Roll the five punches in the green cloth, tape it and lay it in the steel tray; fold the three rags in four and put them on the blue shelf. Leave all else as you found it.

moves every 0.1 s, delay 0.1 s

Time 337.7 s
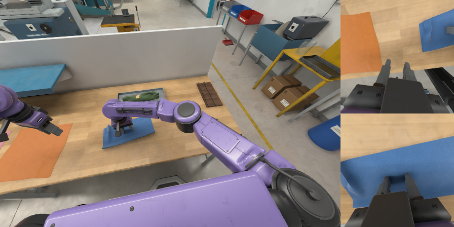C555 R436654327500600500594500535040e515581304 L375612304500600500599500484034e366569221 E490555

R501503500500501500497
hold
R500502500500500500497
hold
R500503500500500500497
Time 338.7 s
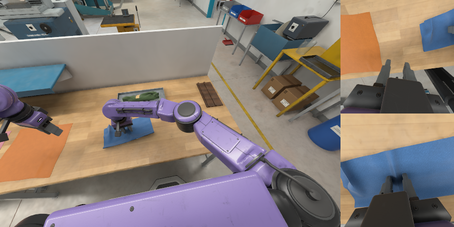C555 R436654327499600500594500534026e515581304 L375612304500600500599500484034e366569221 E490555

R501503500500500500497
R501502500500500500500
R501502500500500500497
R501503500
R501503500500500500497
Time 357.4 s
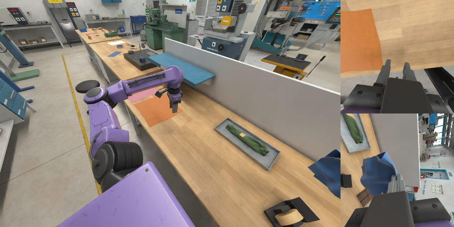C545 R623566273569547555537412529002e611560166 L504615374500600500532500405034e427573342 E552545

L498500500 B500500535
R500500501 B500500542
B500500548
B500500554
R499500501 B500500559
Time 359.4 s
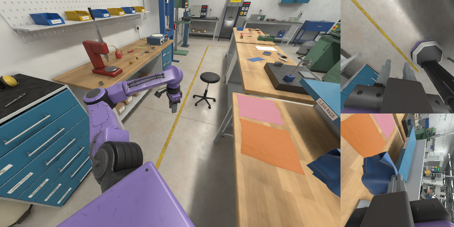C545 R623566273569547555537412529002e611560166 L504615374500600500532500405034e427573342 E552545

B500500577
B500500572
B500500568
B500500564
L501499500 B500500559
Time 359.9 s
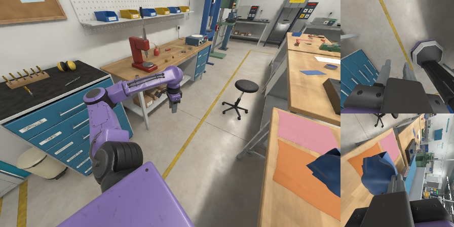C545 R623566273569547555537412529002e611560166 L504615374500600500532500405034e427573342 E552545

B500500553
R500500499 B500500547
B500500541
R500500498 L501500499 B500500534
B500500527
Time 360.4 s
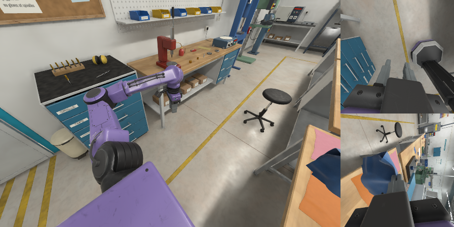C545 R623566273569547555537412529002e611560166 L504615374500600500532500405034e427573342 E552545

B500500521
R501499499 B500500514
R501499499 L501500500 B501500507
B502500501
R501500499 B506500500
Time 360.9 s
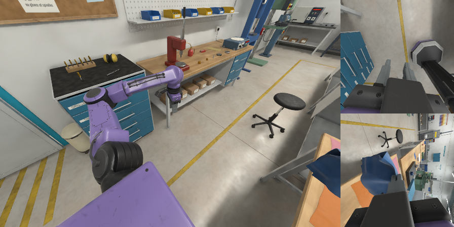C545 R623566273569547555537412529002e612560166 L504615374500600500532500405034e428573342 E552545

L501500500 B511500499
B518500500
B523500500
B529500500
B534500500
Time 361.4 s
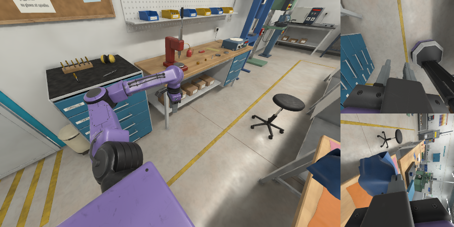C545 R623566273569547555537412529002e612560165 L504615374500600500532500405034e428573342 E552545

B539500500
L501500500 B544500500
B548500500
B553500500
B557500500
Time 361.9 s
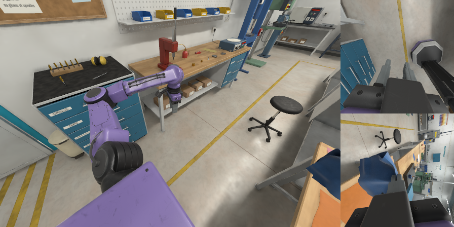C545 R623566273569547555537412529002e612560166 L505615374500600500532500405034e428573342 E552545

B560500500
B563499500
B567499499
B570500501
B572500502
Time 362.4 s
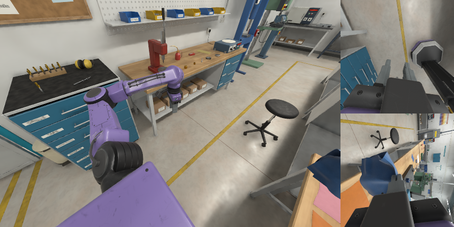C545 R623566273569547555537412529002e608560163 L504615374500600500532500405034e425573340 E552545

B573500500
B575500499
B576500500
B576500500
B576500500
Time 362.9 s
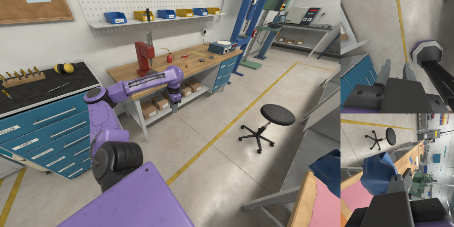C545 R623566273569547555537412529002e611560165 L504615374500600500532500405034e427573342 E552545

B576500500
B575500500
B574500500
B572500500
B570500500
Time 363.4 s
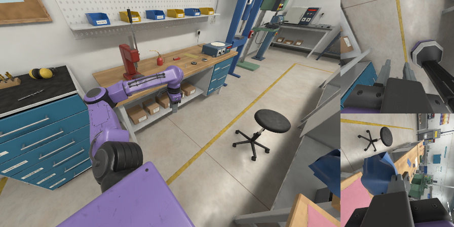C545 R623566273569547555537412529002e611560165 L504615373500600500532500405034e427573342 E552545

B568500500
B565500500
B562500500
B558500500
B554500499
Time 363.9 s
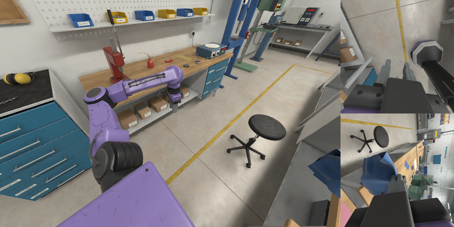C545 R623566273569547555537412529002e609560163 L504615373500600500532500405034e425573340 E552545

B550500499
B546500500
B541500500
B536500500
B530500500
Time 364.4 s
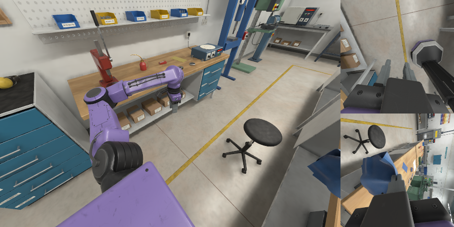C545 R623566273569547555537412529002e611560165 L504615373500600500532500405034e427573342 E552545

B525500500
B519500500
B514500500
B508500500
B503500499
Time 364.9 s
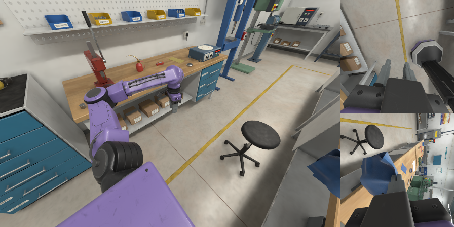C545 R623566273569547555537412529002e611560165 L504615373500600500532500405034e427573342 E552545

B500500495
B500500488
B500500481
B500500474
R502501499 L502500500 B500500468
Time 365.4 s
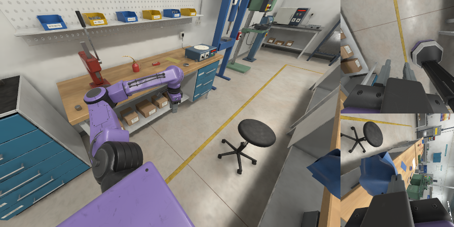C545 R623566273569547555537412529002e612560167 L504615373500600500532500405034e426573341 E552545

B500500461
B500500455
B500500449
R500500499 L501500500 B500500444
B500500438
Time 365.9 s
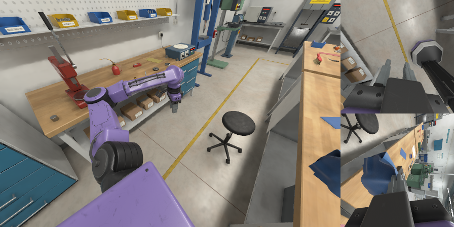C545 R623566273569547555537412529002e612560168 L505615374500600500532500405034e425572341 E552545

B500500433
L501499499 B500500429
B500500426
B500500422
R500500499500501500500 B500500419
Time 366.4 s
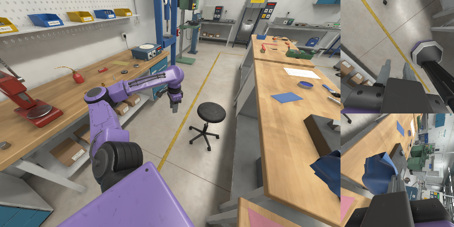C545 R623566272569547555537412529002e613560169 L505615373500600500532500405034e424572340 E552545

B500500417
B500500415
R500499499 B500500414
B500500413
B500500413
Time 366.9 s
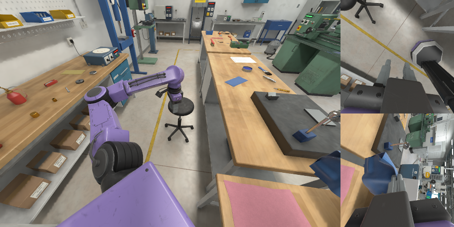C545 R623566272570547555537412529002e611560165 L505615373500600500532500405034e428572342 E552545

B500500413
B500500415
B500500416
B500500419
B500500422
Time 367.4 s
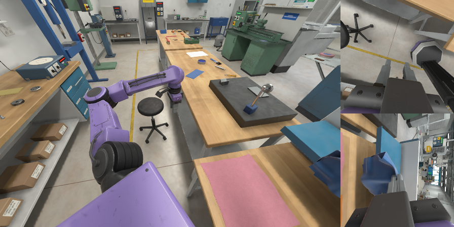C545 R623566272570547555537412529002e613560168 L505615374500600500532500405034e424572341 E552545

B500500425
B500500428
B500500433
R500500500 B500500439
B500500444
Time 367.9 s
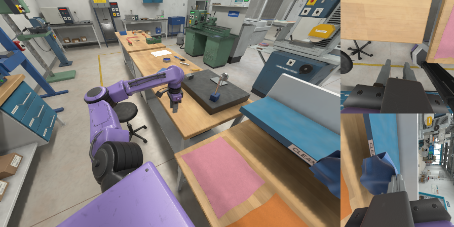C545 R623566272570547555537412529002e612560168 L505615374500600500532500405034e425572341 E552545

L499500500 B500500449
R499500501 B500500455
L499500500 B500500461
B500500468
B500500474
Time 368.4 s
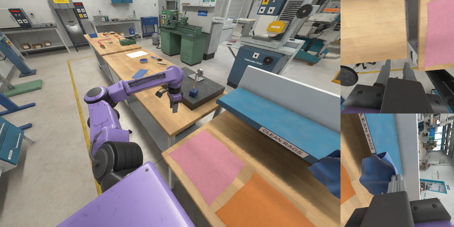C545 R623566273570547555537412529002e611560165 L505615374500600500532500405034e428572342 E552545

L499500500 B500500481
B500500488
R499500501500499500500 L498500500
hold
hold
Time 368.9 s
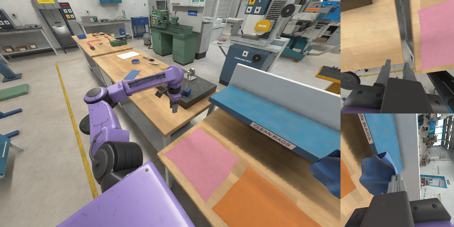C545 R623566273569547555537412529002e611560165 L504615374500600500532500405034e427573342 E552545

hold
hold
hold
E494501
E473503
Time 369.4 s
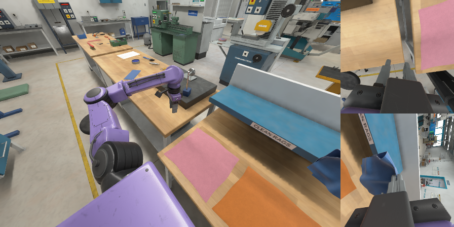C545 R623566273569547555536412529002e611560166 L504615374500600500532500405034e427573342 E552545

E442508
E407512
E381516
E367518
E369518
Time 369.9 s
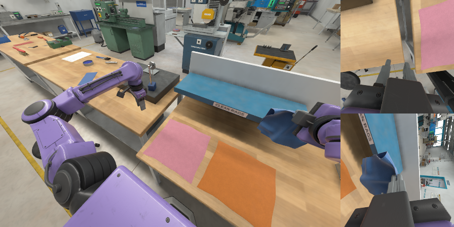C549 R590565324537547580519412543002e628559223 L439614361500600500572500430034e384571298 E525549

E386515
E417511
hold
hold
hold
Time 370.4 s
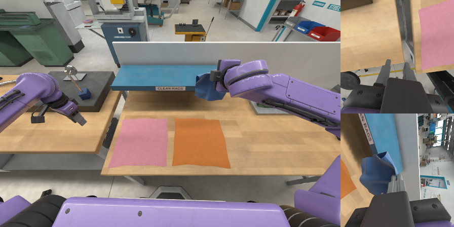C552 R543563354500547588500412547002e619558278 L390613324500600500594500466034e366570244 E501552

hold
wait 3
R502497506501500500500
R505493514503499500500
R508488524504499500500
R510485532506499500500
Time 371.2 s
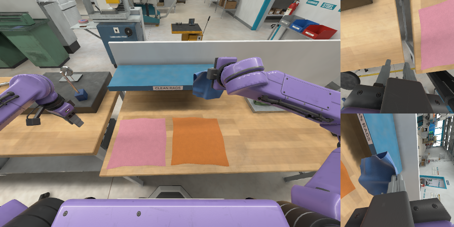C552 R542562357499546589499411546002e619558279 L389613323500600500594500467034e366570244 E500552

R511484537507498500500
R511485540507498500500
R510487541506499500500e495505508
R509490542505499500500e493507511
R508493543504500500500
